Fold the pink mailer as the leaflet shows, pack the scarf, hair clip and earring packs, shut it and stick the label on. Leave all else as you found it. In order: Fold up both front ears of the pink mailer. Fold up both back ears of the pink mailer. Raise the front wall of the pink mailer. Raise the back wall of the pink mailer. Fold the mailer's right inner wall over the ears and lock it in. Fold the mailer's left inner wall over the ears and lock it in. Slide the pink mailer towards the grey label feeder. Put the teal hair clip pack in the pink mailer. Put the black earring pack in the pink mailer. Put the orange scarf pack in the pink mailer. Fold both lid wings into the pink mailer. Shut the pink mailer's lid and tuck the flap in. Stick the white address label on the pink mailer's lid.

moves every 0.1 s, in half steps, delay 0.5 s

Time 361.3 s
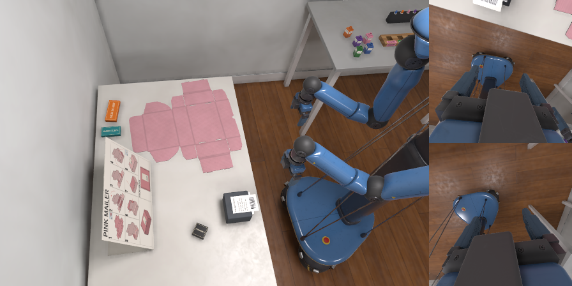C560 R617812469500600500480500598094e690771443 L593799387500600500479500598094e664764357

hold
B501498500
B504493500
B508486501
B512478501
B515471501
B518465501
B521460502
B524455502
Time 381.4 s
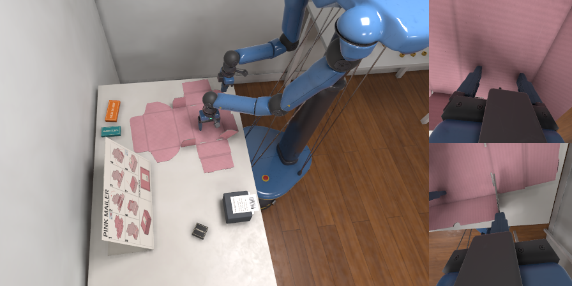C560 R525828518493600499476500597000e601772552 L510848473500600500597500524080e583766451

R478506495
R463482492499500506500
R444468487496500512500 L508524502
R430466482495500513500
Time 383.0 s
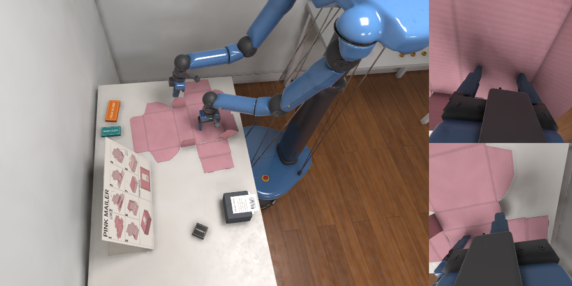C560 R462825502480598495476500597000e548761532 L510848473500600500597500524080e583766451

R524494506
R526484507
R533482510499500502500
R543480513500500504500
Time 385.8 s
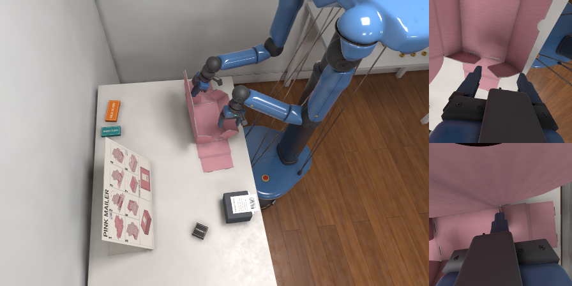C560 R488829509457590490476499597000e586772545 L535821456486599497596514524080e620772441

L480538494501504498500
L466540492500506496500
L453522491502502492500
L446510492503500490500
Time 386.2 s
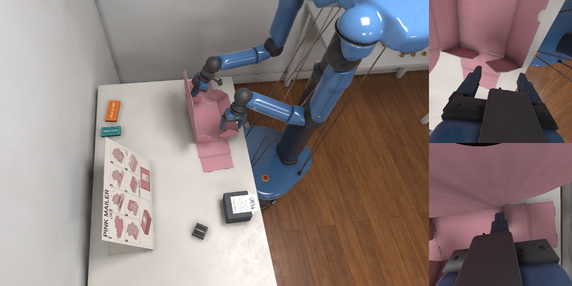C560 R488829509457590490476499597000e586772545 L536821456487599497596514524080e620772441

L442510490501500489500
L440516489501500489500
L445522490502500492500
L455524491503500495500
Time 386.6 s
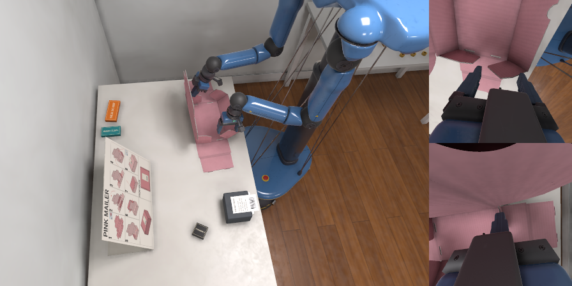C560 R488829509457590490476499597000e586772545 L530827454490599498597510522081e614772442

L470524493
L486524497
L498524499
L504524500
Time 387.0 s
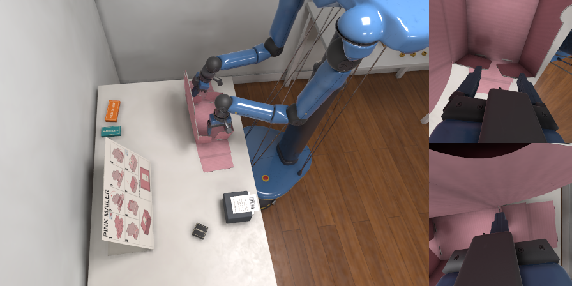C560 R488829509457590490476499597000e586772545 L519828452498600500598502522080e598771444

L506524501
hold
hold
R511502510504502484540 L508522502
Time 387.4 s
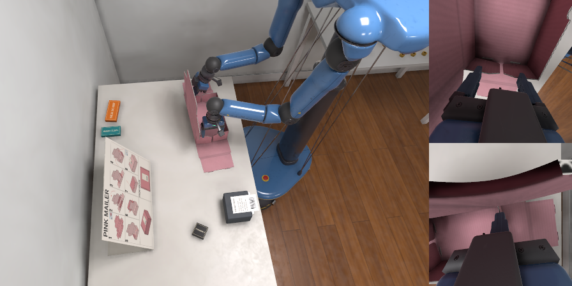C560 R487829509457590490476500597000e586772545 L514830451499600501598501521079e593770444

R523486525507506470540
R514488557506504471540
R507504587505502478540
R505514604506500480540
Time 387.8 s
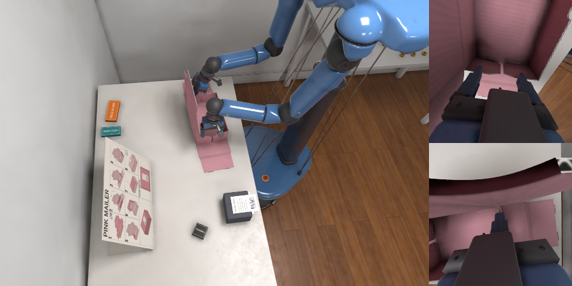C560 R487829509457590490476500597000e586772545 L514830451499600501598501521079e593770444

R502518609506500480540
R501524604505500482528
R497528597505496482500
R494538591506492485500
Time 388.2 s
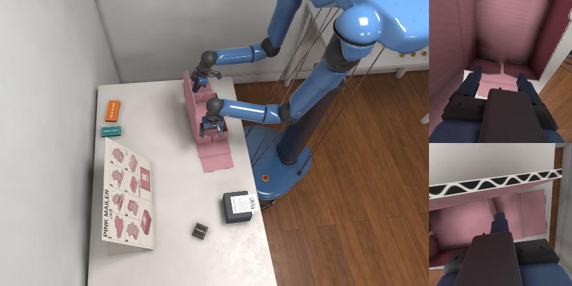C560 R491828521475597494478500598012e582772545 L513830451498600500598502521079e594770444

R493550584505490487500
R491556579505490487500
R490552571505490489500
R494532542504492493500
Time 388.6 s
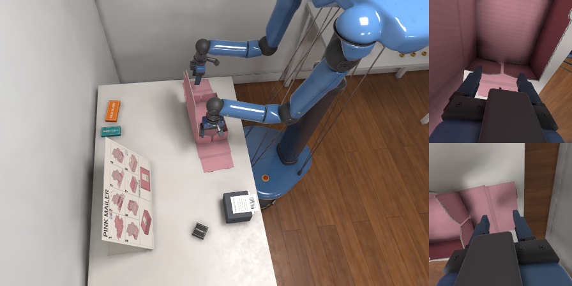C560 R491833544489599497477500597054e577772546 L513830451498600500598502521080e594770444

R498510513
hold
hold
hold
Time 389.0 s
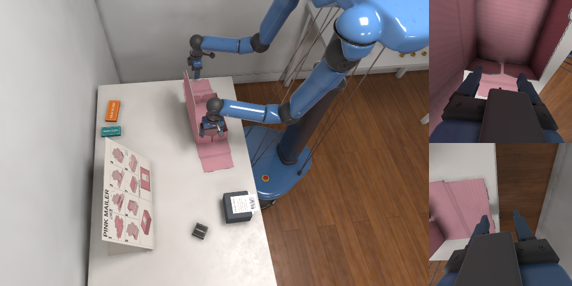C560 R490844561499600499469500595054e567770550 L513830451498600500598502521079e594770444

hold
R496502500
hold
hold
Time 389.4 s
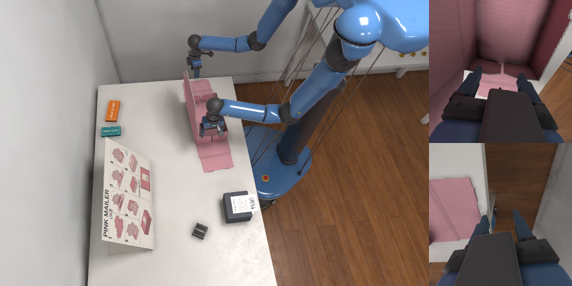C560 R489846563500600500468500595054e566769550 L513830451498600500598502521079e594770444

R498500499
hold
hold
R489514495500498500500
R483526489
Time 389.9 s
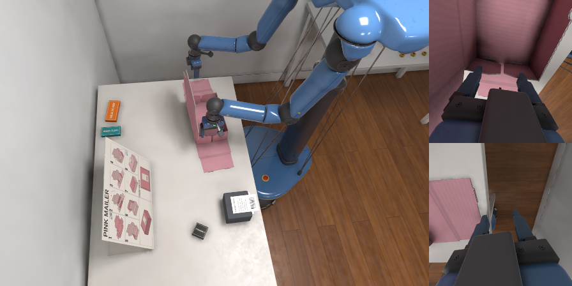C560 R489846563500600500468500595054e566769550 L513830451498600500598502521079e594770444

R490518484500498500500
R500506478
R502502483
R502500492499500502500
R501500494496500507500
R501498494493500514500
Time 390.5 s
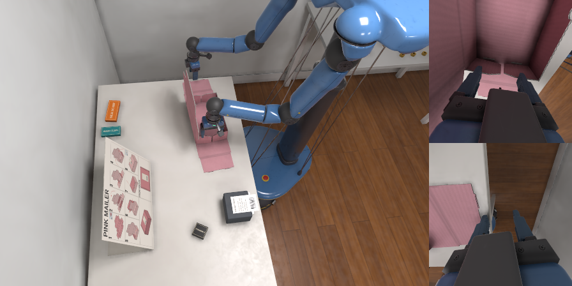C560 R487849561500600500467500594054e563768550 L513830451498600500598502521079e594770444

R501496494491498522500
R503494495487498529500
R503492495484504530500
R505492496480508526500
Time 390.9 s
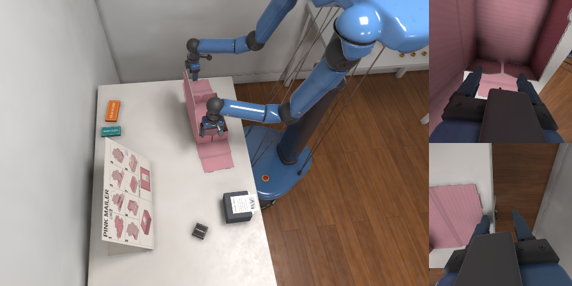C560 R487849560497600500467499594053e565769550 L513830451498600500598502521079e594770444

R505490494473512513500
R506488492466514501500
R505484489461510493500 L511522501499498497500
R504484488460504491500
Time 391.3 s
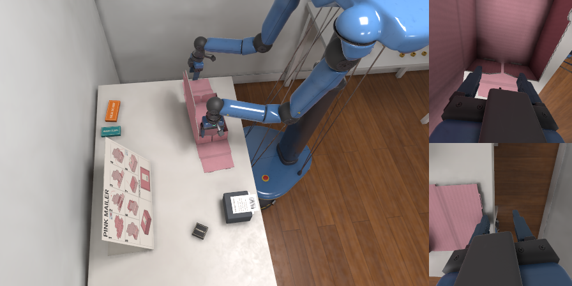C560 R487847560477597492468500595053e577772549 L513830451498600500598502521079e594770444

R502490492474500493500
R500496496
hold
hold
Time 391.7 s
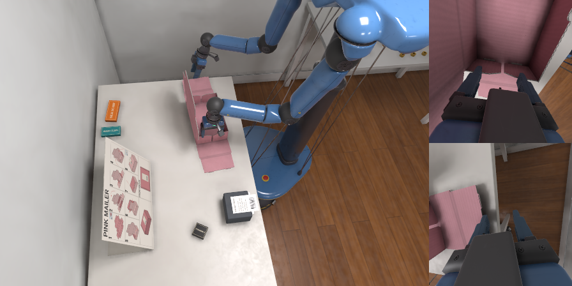C560 R488844558472591471477523595053e578772550 L514830451498600500598502521079e594770444

R502486487482500495500
R503470477464500491500
R506458467458498490500
R509450457458500490500 L509522500
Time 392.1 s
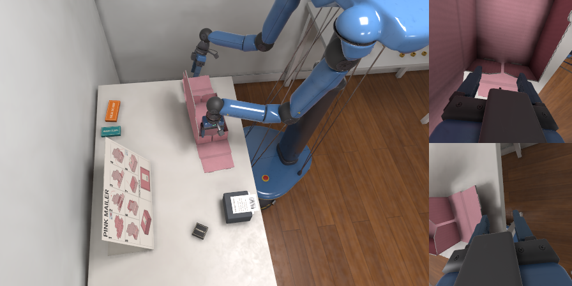C560 R488843557474588461478534591054e576771552 L514830451498600500598502522079e594770444

R510448449464500491500
R510448442474500493500
R511456436487500495500
R511470431
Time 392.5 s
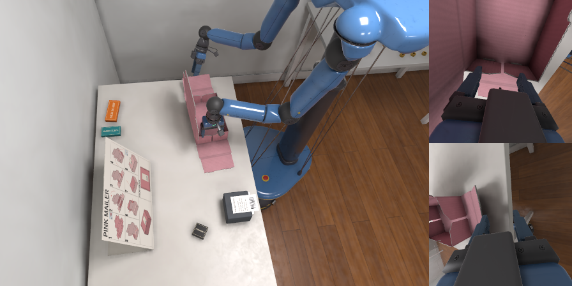C560 R490837553479579442479554582054e572770554 L514830451498600500598502522080e594770444

R512484429
R512494429502500501500
R512502428504500502500
R512508428504500502500
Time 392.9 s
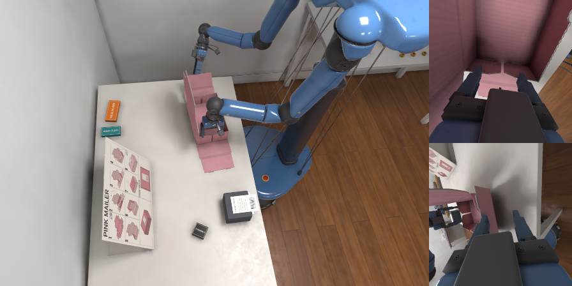C560 R492826541483567428483570569054e575771553 L514830451498600500598502522080e594770444

R513510430
R515512431502500501500
R513522439507504508500
R510530449515508514500
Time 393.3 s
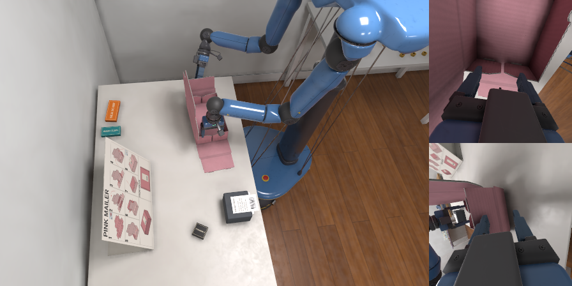C560 R495823525482568429483569570054e582772548 L514830451498600500598502522079e594770444

R508526468528508516500
R502518483537506519500
R499516493540504518500
R498516495541502517500
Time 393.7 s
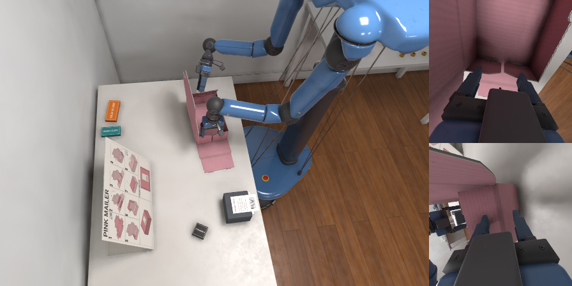C560 R499827511479570432482566573053e589772546 L514830451498600500598502522079e594770444

R496518495542502515500
R494522495541500512500
R493530496542500510500
R492536498540500509500
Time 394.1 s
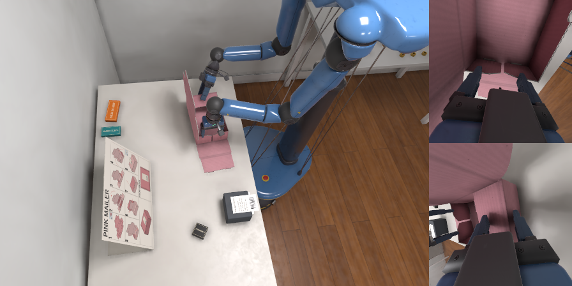C560 R500830506466581452478543588054e598772548 L514830451498600500598502522080e594770444

R494526499524500506500
hold
R497504501500500500497
R497504501500500500509
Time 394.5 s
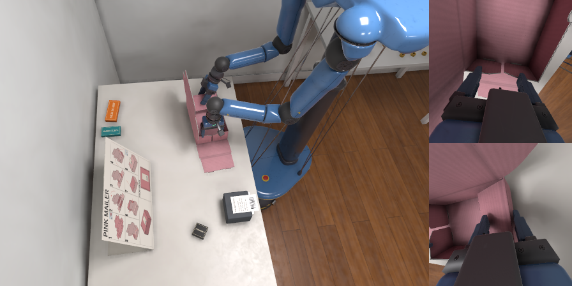C560 R499835505457588480476511596054e596772550 L514830451498600500598502522080e594770444

hold
R498502499
hold
hold
